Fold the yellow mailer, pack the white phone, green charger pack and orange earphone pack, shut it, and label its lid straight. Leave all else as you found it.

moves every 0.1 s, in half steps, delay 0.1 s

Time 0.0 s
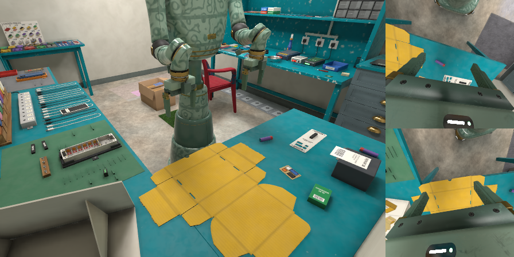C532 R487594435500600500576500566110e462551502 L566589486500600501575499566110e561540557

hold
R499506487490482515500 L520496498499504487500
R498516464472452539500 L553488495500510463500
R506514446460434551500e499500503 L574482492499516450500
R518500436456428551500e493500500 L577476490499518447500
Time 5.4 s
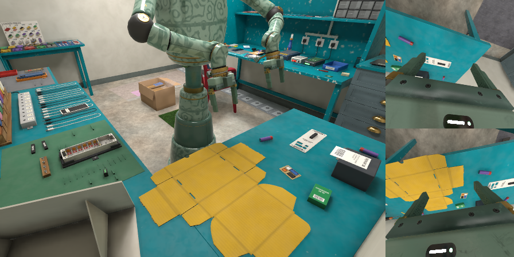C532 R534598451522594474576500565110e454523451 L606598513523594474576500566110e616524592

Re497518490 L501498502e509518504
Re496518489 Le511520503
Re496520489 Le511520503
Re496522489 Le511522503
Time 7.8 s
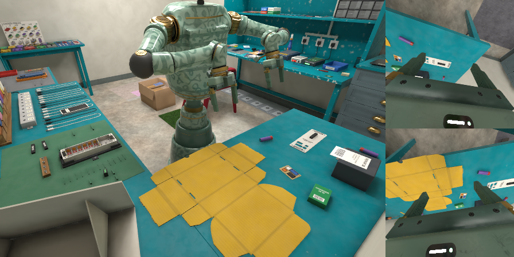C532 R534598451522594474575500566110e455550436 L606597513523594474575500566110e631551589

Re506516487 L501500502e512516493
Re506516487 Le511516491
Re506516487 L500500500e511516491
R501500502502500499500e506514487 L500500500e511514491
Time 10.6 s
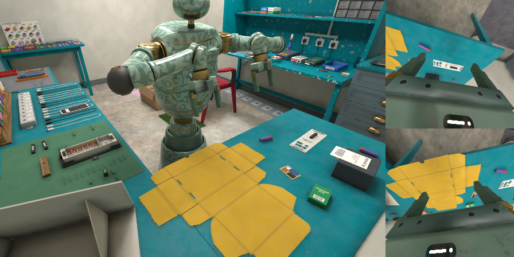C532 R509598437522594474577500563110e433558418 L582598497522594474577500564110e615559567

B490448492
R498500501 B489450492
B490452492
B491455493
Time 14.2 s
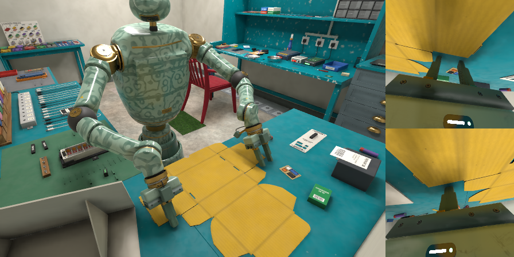C532 R486642346536581454579500561000e403588408 L572644413536581454579500561039e558590510

R481506534 L485504530
R472502547 L482502536
R465502551 L474502543
R459502549501502502500 L465504548503502501500e517504534
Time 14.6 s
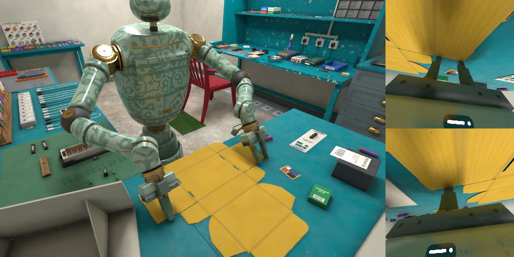C532 R481642355536581454579500561000e394589409 L568643420536581454579500561040e561592516

R457502550501504502500 L461504548503504501500
R461496548e452488505 L460500546
R478470529e473476497 L477472527503502501500
R494442510505500501500 L486442504502504496500
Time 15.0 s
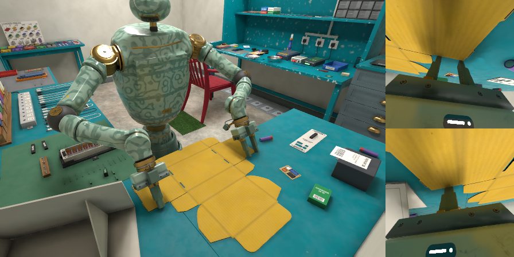C532 R473640363535581453580500560000e385587410 L561641428534582454580500559040e564592522

R490442522513500502500 L460442491500516484500
R474460547520498502500 L423464487498528473500
R464476562524496502500 L401480485496534465500
R461488569527496503500 L394490488497536463500e472514463
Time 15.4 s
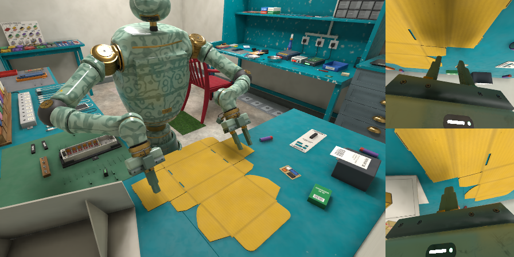C532 R468630372534587465579494560000e379580409 L547632425539574446589485544040e562592517

R460494571527496503500 L396496496498538460500e471514466
R461494573527496503500 L403498503497540458500e472514472
R460492574527494503500 L412500512495540459500e480512482
R458492575527494503500 L420500518497540458500e485508486
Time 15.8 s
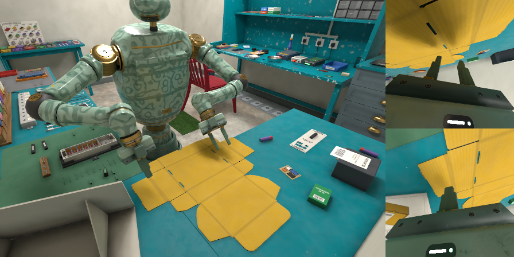C532 R459629388533593484578484561000e370576412 L525631426542560431589458517040e556595511

R460494574527496503500 L426502524497540458500e490504490
R460494574528496505500 L430502527498540460500
R460492574528496505500 L434502529498540460500
R459492572527496503500 L433506532497540458500
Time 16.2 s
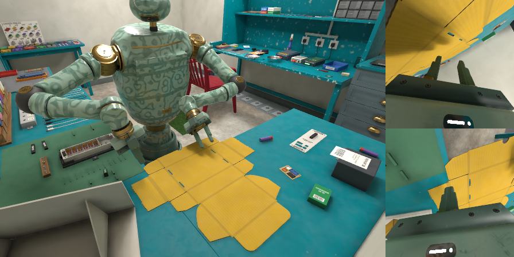C532 R450628404530595503577474559000e362571415 L509632431535545418572431493040e554595509

R459492572527496503500 L435510540495540459500e492494486
R463492568525496504500 L438512545496540461500e495490484
R477494544517496502500 L442518552498540460500e495492487
R493498516507498500500 L448524553498540460500e492494486
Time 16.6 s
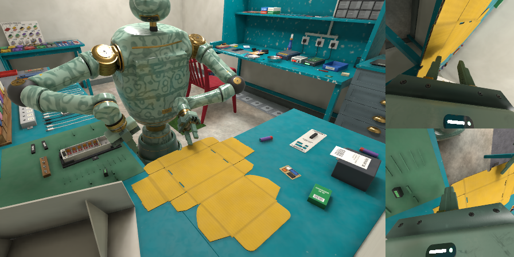C532 R443626417528594520575466556000e356567419 L495635441520534408542412477040e552594506

L460530528497532467500e488490479
R500500500 L476536495498522476500e484486472
L493532467499512487500
L505522453
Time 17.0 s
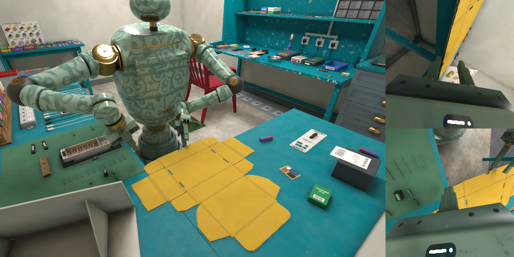C532 R442626417528594521575466556000e356567419 L489641441509529405520406473040e549592500

L511506459
L510494469
L506494483
hold
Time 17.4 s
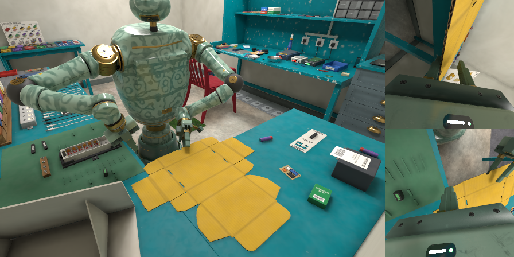C532 R442626417528594521575466556000e356567419 L491642434509530405520406473040e548589498

hold
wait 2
L500498500500500500460
hold
hold
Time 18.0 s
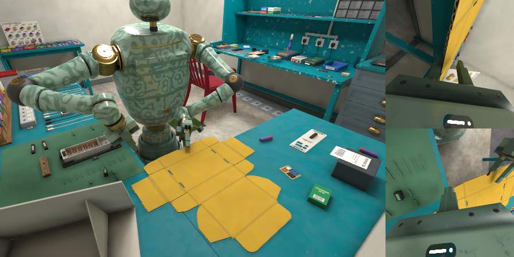C532 R442626417528594521575466556000e356567419 L491642434509530405520406473007e548589498

hold
L499502503504500502500
L501498506512500509500e510476494
L501492509523500516500
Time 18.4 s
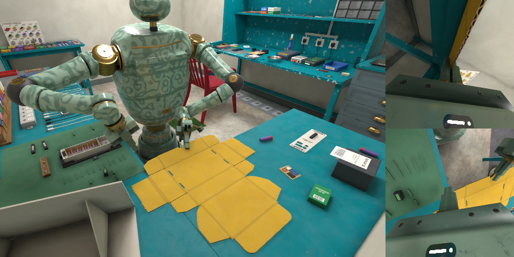C532 R442626417528594521575466556000e356567419 L492641434508532405522407471003e549587497

L502486511532500523500
L503482512536500526500
L505484513540500530500e532424503
L505486513544500532500e530414504
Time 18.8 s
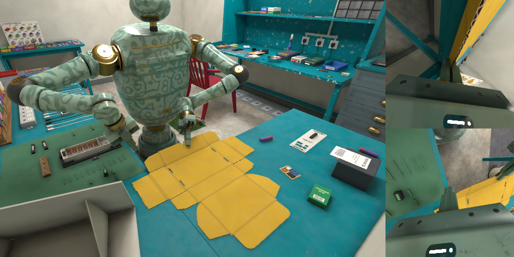C532 R442626417528594521575466556000e356567419 L492638437500555417538423449002e555574498

L505486513545500534500e527414507
L505490513547500533500
L507492512547500533500
R501500502 L508492509545500534500
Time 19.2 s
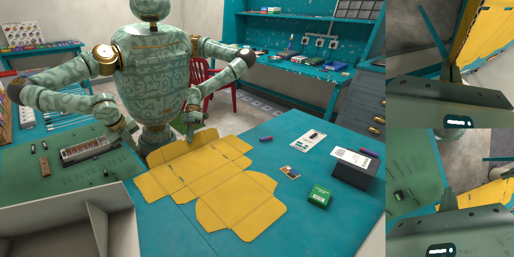C532 R442626417528594521575466556000e356567419 L494635439483578440553455428002e560556500

R507504505 L508494509541500532500
R515506510 L507494508538498526500e481428490
R518508511 L505496504532498523500e481450490
R519508512 L504498502525498520500e491478496
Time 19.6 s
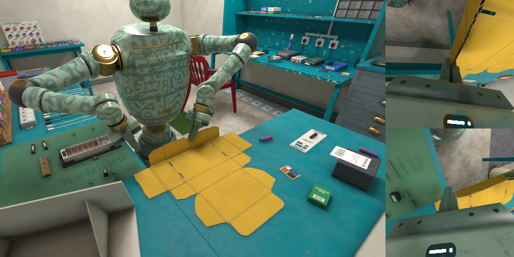C532 R445628418528594521575466556000e358569417 L496634441466586463558488420002e557542499

R519508512 L501506502514498513500
R519508512 L499514503e508522502
hold
R504500502 L500508504
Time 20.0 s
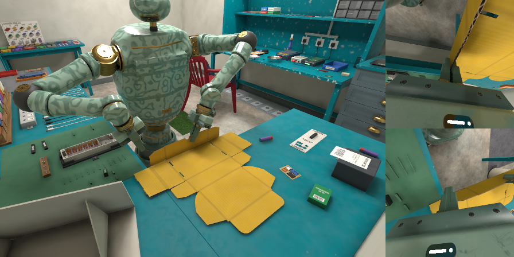C532 R449629420528594521575466556000e361572416 L496635440462587468559495419002e557543498

hold
hold
R528518493 L499504503
R554534482 L499502503
R559526466 L499500503
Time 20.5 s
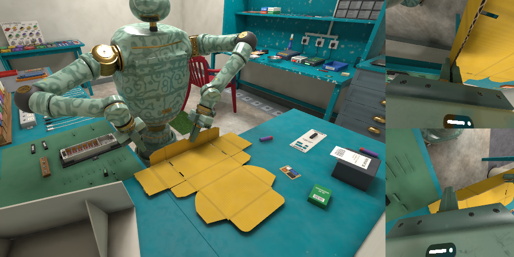C532 R453632419528594521575465556000e367576413 L496635441462587468559495419002e558543499

R552508454 L500498504
R555500459
R562498471
R566498487
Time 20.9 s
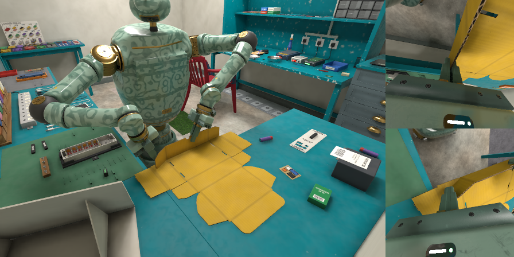C532 R465634411527594521575465556000e380581409 L496634440463587467560496420002e558542499

R568498505
R561500525
R548500539
R533500548
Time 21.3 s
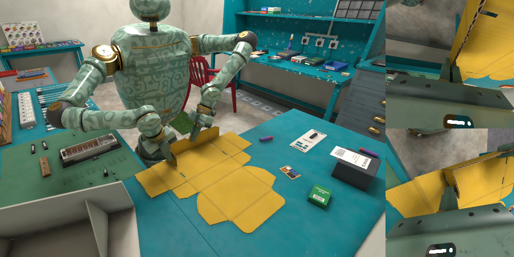C532 R479634413527594521576466556000e392584407 L496634441462587467560496420002e558542499

R519500553
R507500556
R498500552
R497500532
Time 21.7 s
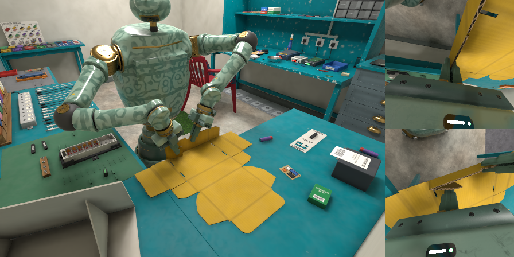C532 R483634425528594520575466556000e394585407 L496634441462587468559496420002e558542499

R499496510
R508474486
R513446467
R507426464
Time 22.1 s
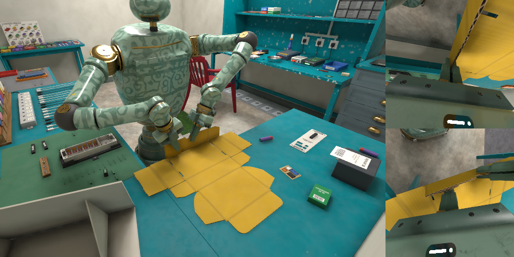C532 R484630425528594520575466556000e396582406 L496634441462587468559496419002e558543499

R496422472
R492450486
hold
hold
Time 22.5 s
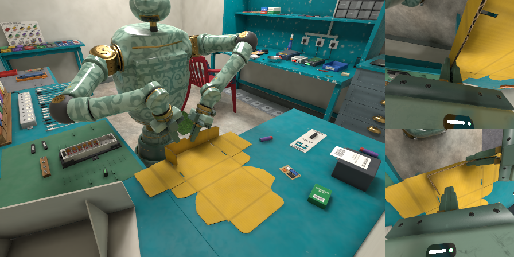C532 R483618420528594520575466556000e395575404 L496634441462587468559496420002e558543499

hold
hold
hold
hold
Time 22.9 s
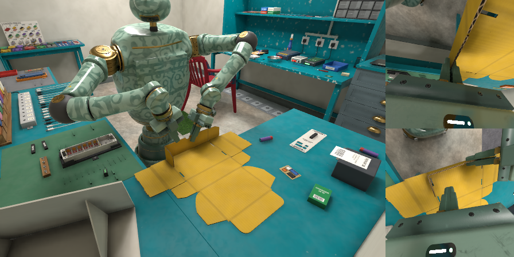C532 R483618420528594520576466556000e396576404 L496634441462587468559496420002e558543499

R491494452496498486500 L498504504494500497500e507512505
R480488405493498472500 L495508507484500493500e516532512
R474488391491498468500 L494510510479500491500e525548520
R476490391490496467500 L494512510479500491500
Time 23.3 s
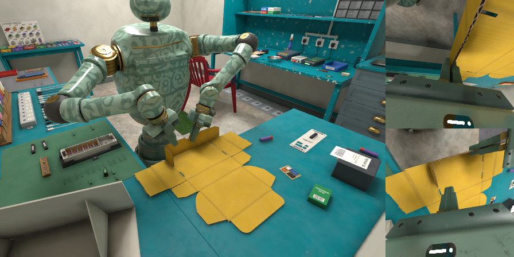C532 R480616406540590518570458558000e385577406 L496635442467586461559486420002e561548501

R483498392489492460500 L496514509476498491500
R488508396486490455500 L495514507473498490500
R497524407484488452500 L494512506475498493500
R505540421484486452500 L496510505481498495500
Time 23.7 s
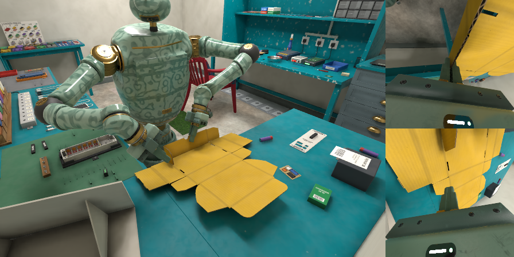C532 R478617383564575515550444566000e378583410 L495637443476580445556465425002e564561505

R511558443488490468500 L497506502488500500500
R517568465494496485500 L498504501
R532552495 L498502501500500504500
R543532519 L500502500503500505500
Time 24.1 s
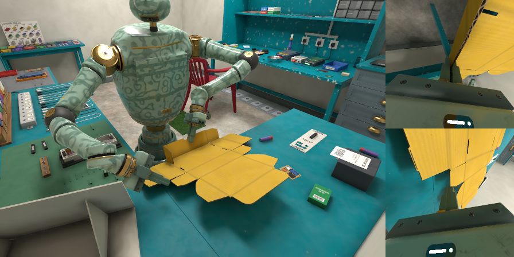C532 R480630372577561515533440573000e385593413 L494638443478576439556459428002e565565506

R539518524508502502500 L501496497520502514500
R531512521516500504500 L502490496536502523500
R523504516517500506500 L504486491537502520500
R516498512516502507500 L506488490532502516500
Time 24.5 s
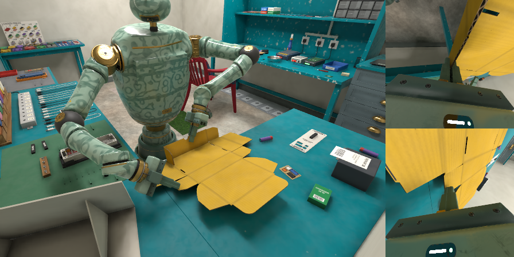C532 R488633377576562520535435568000e391595412 L495637443469583454558478422003e562551502

R513494511514502508500 L506490490529500513500
R520488518513502511500 L502492492518498508500
R531480530511502515500 L501498495508498502500
R543486538506502518500
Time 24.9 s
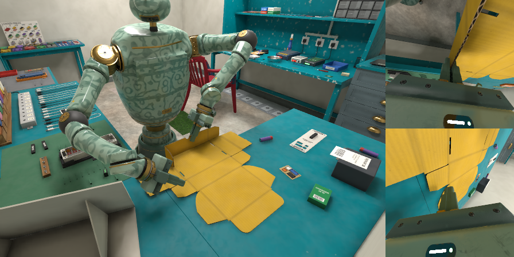C532 R492631380572565525541432560000e395592410 L496634441461586467559496420002e557541499

R546498540503504517500
R543516535496504514500
R540530530487504510500
R530540524480506505500
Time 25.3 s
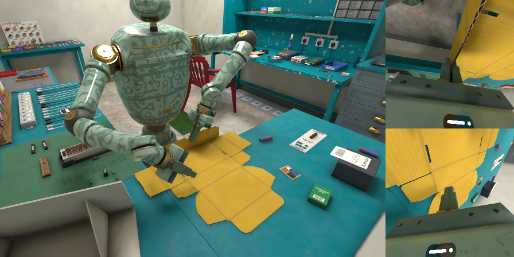C532 R502633388564573522550438560000e402592409 L496634441461586468559497420002e557541499

R522544517476506502500
R510530510481502499500
R504508502493500500500
R495478496502502508500
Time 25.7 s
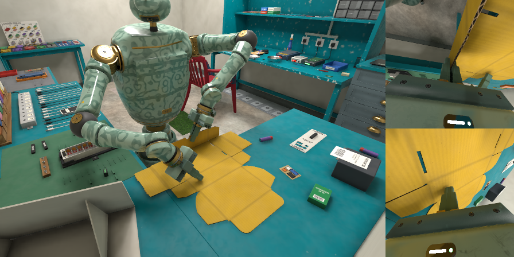C532 R506640392564576510553447566000e402595411 L496634441461586468559497420002e557541499

R492448491508504518500
R491430489511504526500
R492426486511504531500
R493426483510504533500
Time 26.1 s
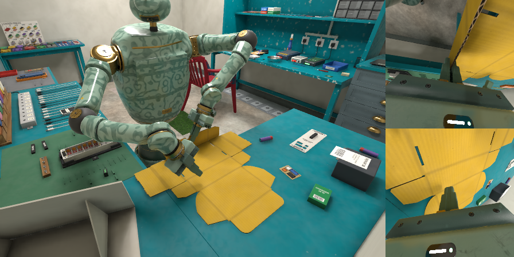C532 R505629389552584512562452562000e408584406 L496634441461586467559497420002e557541499

R493426483510504533500
R496448489507502524500
R498478497
hold
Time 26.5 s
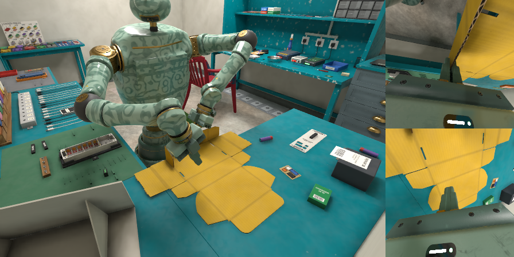C532 R503616386535592516572463558000e416573404 L496634441461586468559497420002e557541499

hold
R465492492496498481500 L499506505494500494500e504504502
R430486483493494465500 L498508508487500489500e515526510
R414486476490492459500 L493512511481500488500e527548519
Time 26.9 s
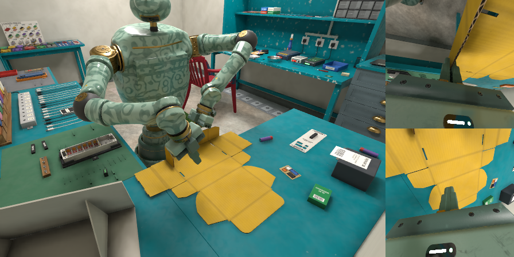C532 R499615385543589515568457559000e403576403 L496635441464586464559492420002e559544500

R421492476490492459500 L493514511477500488500e529562522
R436506473490492462500 L494514510475500489500e525568523
R449520467489490465500 L495512507473498490500e520572523
R461532465487490470500 L496512505477498492500e514564520
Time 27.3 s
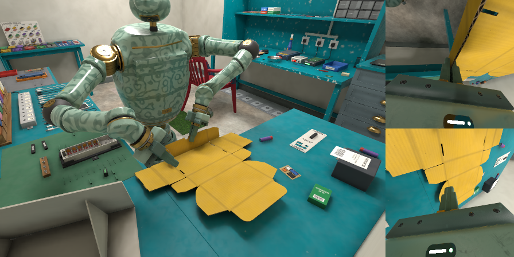C532 R483615379566574513549444567000e382583409 L495637443474582449557470423002e564557504

R472538468488490475500 L498510504481498495500e507554517
R484524480491494484500
L498504501
L498502501499500503500
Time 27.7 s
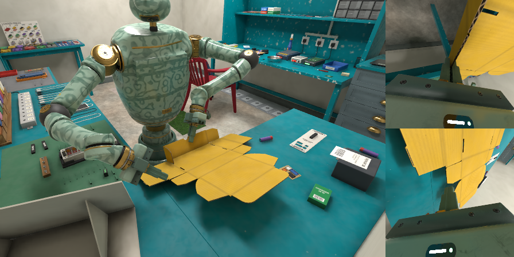C532 R478621373577563512536442573000e378587412 L494638443478577440556459428002e564563506

R501500502
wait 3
R501500502
hold
R501498502
